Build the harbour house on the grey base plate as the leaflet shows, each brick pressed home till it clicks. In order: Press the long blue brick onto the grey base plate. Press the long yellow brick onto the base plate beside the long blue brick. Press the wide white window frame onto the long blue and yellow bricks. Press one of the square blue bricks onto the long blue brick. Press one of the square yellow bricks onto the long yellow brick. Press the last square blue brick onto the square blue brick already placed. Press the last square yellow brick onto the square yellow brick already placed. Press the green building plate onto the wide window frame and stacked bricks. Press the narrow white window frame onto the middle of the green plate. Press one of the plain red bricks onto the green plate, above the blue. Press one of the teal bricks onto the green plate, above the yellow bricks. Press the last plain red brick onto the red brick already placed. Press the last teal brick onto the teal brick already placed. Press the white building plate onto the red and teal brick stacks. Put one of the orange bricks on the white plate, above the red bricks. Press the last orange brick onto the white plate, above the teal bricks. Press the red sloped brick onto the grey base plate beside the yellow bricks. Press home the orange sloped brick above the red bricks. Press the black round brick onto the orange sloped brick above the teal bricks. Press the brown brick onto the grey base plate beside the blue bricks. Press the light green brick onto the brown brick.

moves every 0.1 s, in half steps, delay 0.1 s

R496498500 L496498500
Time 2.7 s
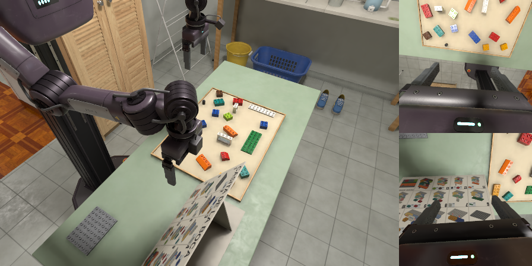C548 R490634343500600500548500588110e408598373 L497624455500600500453500412110e479508512

B501502501
L498498498 B503508504
B506516507
B509525510
B511532514
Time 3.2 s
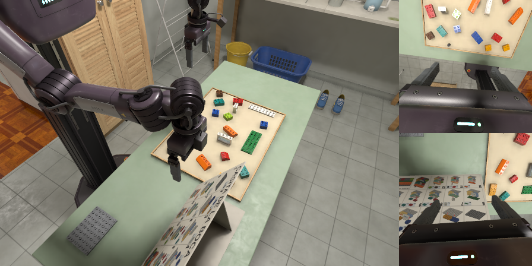C548 R496634349500600500546500589110e415598378 L501623461500600501454501411110e483508518

B513539517
R500498506 B516544519
L496498504 B517549521
B518552523
B519555524
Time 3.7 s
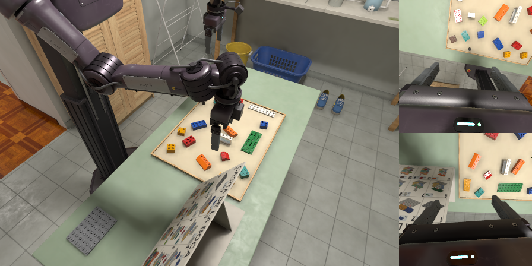C548 R523634378500600500539500592110e439598400 L520624490500600500461500408110e496508545

B520556524
B519557525
B519556525
B519554524
B518551522
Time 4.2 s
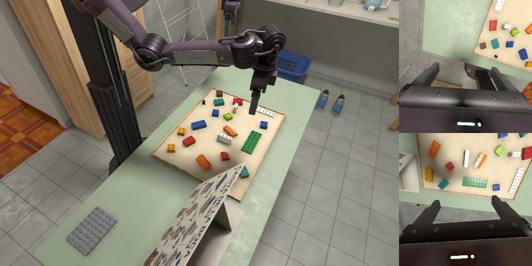C548 R550634412500600500531500595110e462598423 L537624524500600500469500405110e507508573

B516547520
B514542518
B512535515
B510528512
B508521509
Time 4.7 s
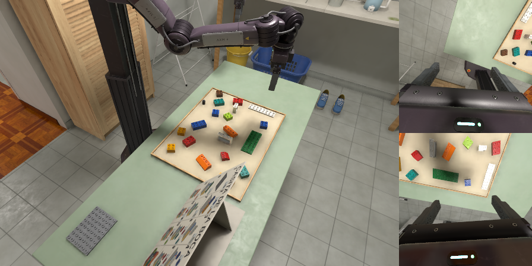C548 R570634442500600500524500597110e482598448 L549624552500600500476500403110e516508600

B505514506
hold
hold
hold
hold
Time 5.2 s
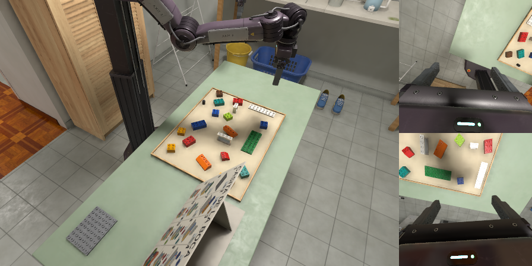C548 R573634447500600500523500597110e487598455 L550624557500600500478500403110e518508608

hold
hold
hold
hold
hold
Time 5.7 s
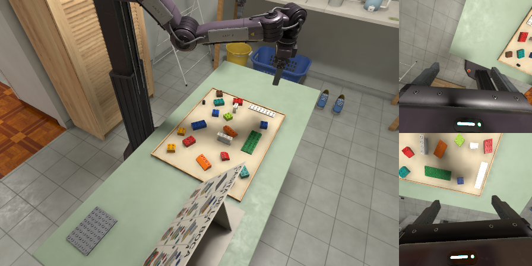C548 R574634448500600500523500597110e487598455 L551624558500600500478500403110e518509608

hold
hold
R498504500e506502496 L498506500e504508496
R498516500e506514496 L498518500e504520496
R498530498e506528498 L498530500e504532496
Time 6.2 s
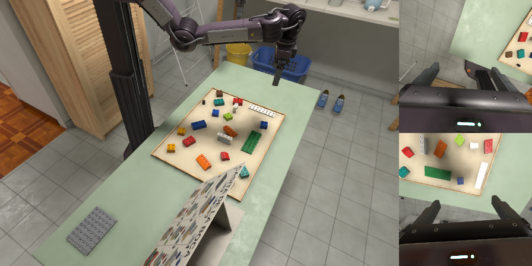C548 R574635448500600500523500597110e487598455 L550625558500600500478500403110e518509608

R498542498e506536496 L498540498e506540496
R496550498e504538494 L498548498e508546493
R496548498e502538494 L498546498e508544493
R496542498e504536496 L496540498e506540494
R496534498e506534498 L496534498e504538496
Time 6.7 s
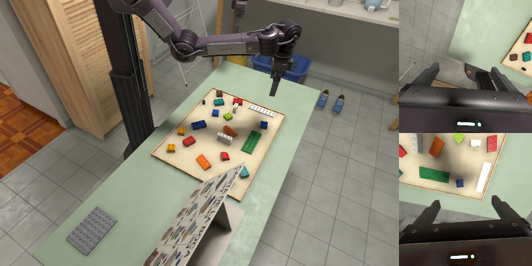C548 R574648448500600500523500597110e486609454 L551637558500600500478500403110e519520607

R498534500e506534498 L496534498e504538496
R498536500e506534498 L496536498e504540496
R498536498e506536498 L498536500e504540496
R498536498e506536498 L498538500e504540496
R496540498e504536496 L498540498e504542496
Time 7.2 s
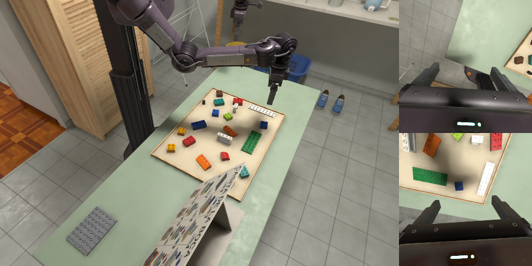C548 R574659448500600500523500597110e487622454 L551649558500600500478500403110e519533607

R496538498e504536498 L496538498e504540496
R498536498e506536498 L496534498e502540496
R498528500e508536499 L498528498e500538498
R496516500e506526500 L498516500e500526498
hold
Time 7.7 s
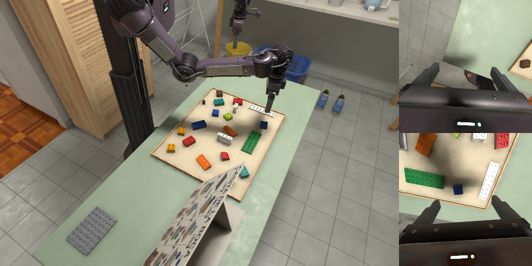C548 R574668448500600500523500597110e487632455 L551658558500600500478500403110e518543608

hold
hold
R498502498
L498500498
hold
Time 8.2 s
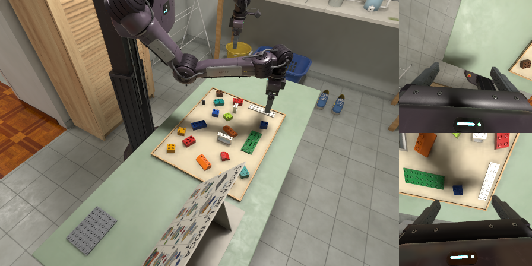C548 R574668448500600500523500597110e487632455 L550658558500600500478500403110e518543608

R500496498498500498500
R508488497496498494500
R516478497493494490500
R524470498491492487500
R530462500487490481500
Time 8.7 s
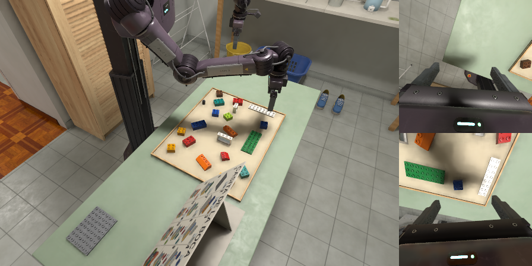C548 R577665448505600496520503598110e487632454 L550658558500600500478500403110e518543608

R536454501484488477500
R541446509482486475500
R541440515480482473500
R540436523480478471500
R539436533478474472500
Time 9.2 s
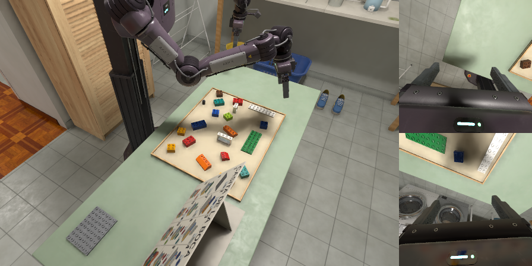C548 R588651450529594481508517598110e489630448 L550658558500600500478500403110e518543608

R535438544478470470500e520476466
R528446554478466470500e519474463
R519456565478460474500
R509472574478454478500 L498498498
R498492580481448481500e509472453
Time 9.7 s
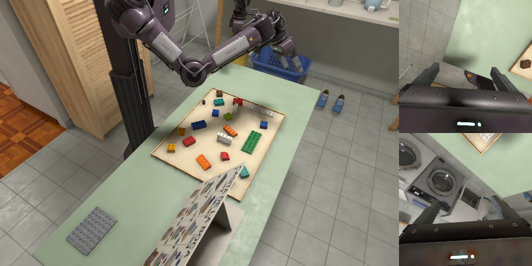C548 R597636466560577477484539590110e493625438 L550658558500600500478500403110e518543608

R484514581481444487500e508468449
R469532576483444493500e506466447
R455548565486446499500e504464448
R441556550490452505500e506456445
R432558531495464508500e506450445
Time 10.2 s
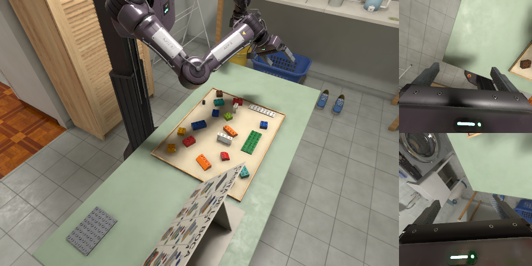C548 R589645487572570500447555564110e494616424 L551658558500600500478500403110e518543608

R426558509499474512500e504444446
R421560488503484516500e500438446
R417558464506496522500e496434448
R412556446506504526500e493432452
R409556434504512528500e491434455
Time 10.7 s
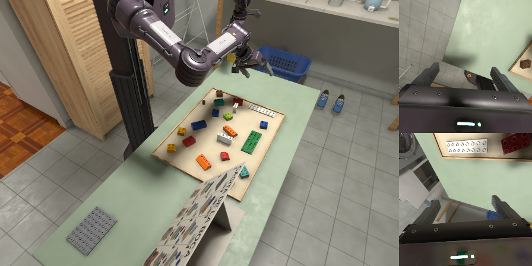C548 R565663483558581512429543555110e493597405 L551658558500600500478500403110e518543608

R404554423504518530500e483440457
R402550417504522530500e477444462
R398544415502526532500e477446466
R398538417502528532500e476450470
R398530423502530530500e474454474
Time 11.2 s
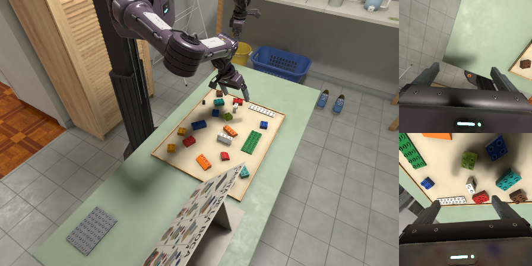C548 R538677461534594505433520572110e487581394 L550658558500600500478500403110e518543608

R401524431502532528500e474460478
R407518441502530526500e475466482
R414512450502528524500e473476484
R421508460502526522500e479478485
R429504467499524520500e485482491
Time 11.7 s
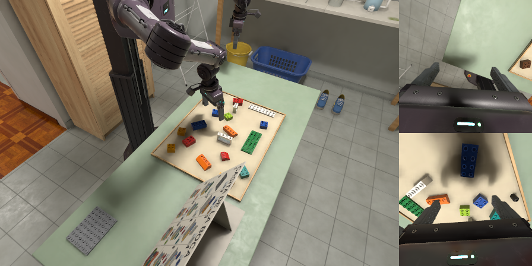C548 R515682446513599501451506587110e480574389 L550658557500600500478500403110e518543608

R442500474499520516500e485484493
R455500483501516512500e490486495
R467502488501512508500e494494496
R479500493500506506500e496496498
R490500497
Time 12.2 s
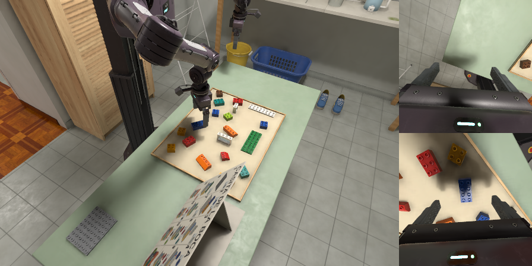C548 R501682440500600500466500594110e475569386 L550658557500600500478500403110e519543608

hold
hold
R498498500
hold
hold
R496498500
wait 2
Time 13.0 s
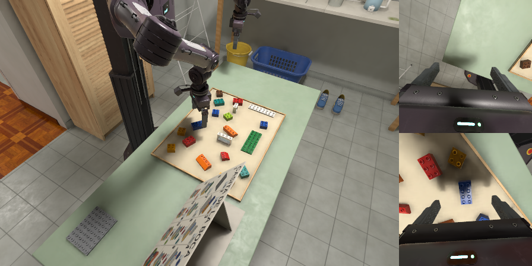C548 R501682440500600500466500594110e474569386 L550658557500600500478500403110e518543608

R498502500500500500460
R498504500500500500460e500514498
R498506500500500500460e498518496
R496508500e500514498
R498514500e500518500
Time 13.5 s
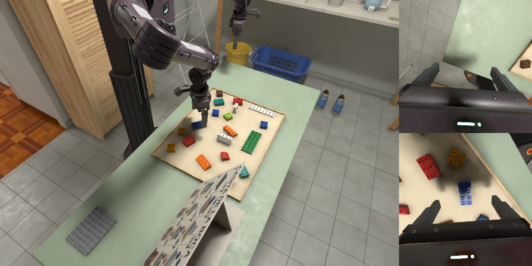C548 R501684440499600500466500594098e473572385 L550658557500600500478500403110e518543608

R500522500500500498460e500522498
R498530500500500500471e500530500
R498532500e500536504
R498532500e498534502
R498528500
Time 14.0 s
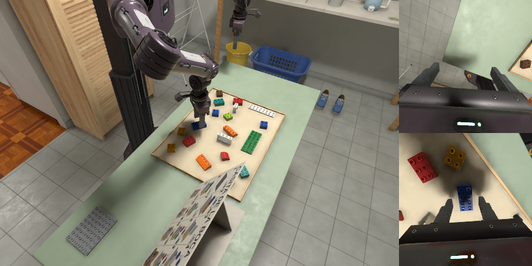C548 R501692440499600500466500594054e473580385 L551658557500600500478500403110e518543608

R498520500
R498512500
R498506500
R498502500
hold
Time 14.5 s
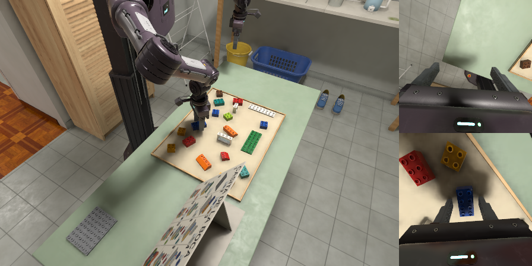C548 R501695440499600500466500594054e473582386 L550658557500600500478500403110e518543608

hold
R498498500500500498460
R498498500500500498460
R498500500500500500460
hold
hold
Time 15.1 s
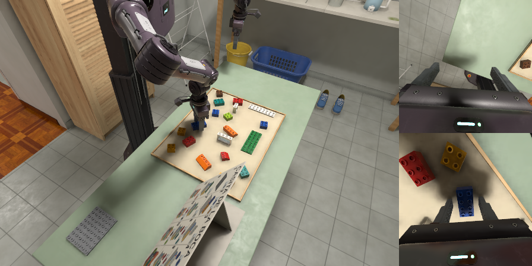C548 R501695440500600500466500594046e473582386 L550658557500600500478500403110e518543608

R500498500500500500460
R498498500500500500468
hold
R498496500
R496478498
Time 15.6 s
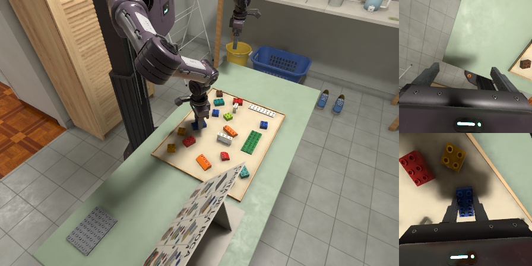C548 R501695440500600500466500594031e473582386 L550658557500600500478500403110e518543608

R493458492
R476448470
R458448445500496500500
R444460426500490500500
R438476416500488500500
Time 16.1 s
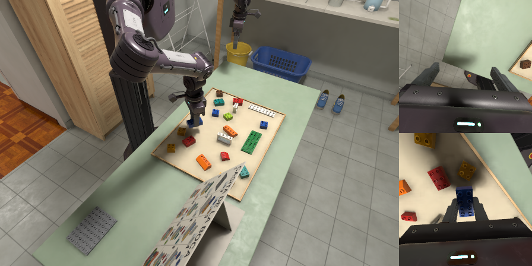C548 R493683429500600500462500593031e452576379 L550658558500600500478500403110e518543608

R434488415500486500500
R435496412498484500500
R435500412498482500500
R435502412498482500500
R435504412500482500500
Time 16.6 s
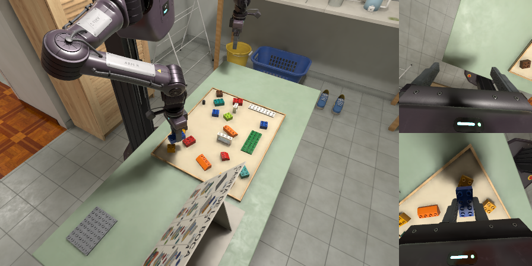C548 R477682407500600500450500587031e420576381 L550658557500600500478500403110e518543608

R436506414500480500500
R436506414498480500500
R436504414498482500500
R435504412500482500500e462490523
R436504414500482500500e469496520
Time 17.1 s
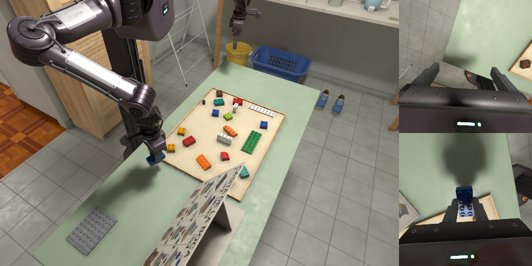C548 R459683383500600500436500576031e399573391 L550658557500600500478500403110e519543607

R438502414498482500500e479494516
R438504414498482500500e494490504
R438504414500480500500e500492500
R436504414500480500500
R436506414498484500500
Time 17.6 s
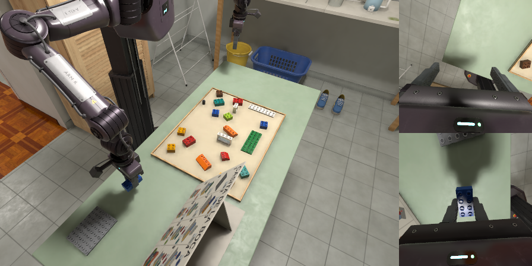C548 R439685356500600501422499562031e394570394 L550658557500600500478500403110e519543607

R438508416498486500500
R442512422498490500500
R447514432498492500500e529510480
R458514445e529514482
R469516456e531514482
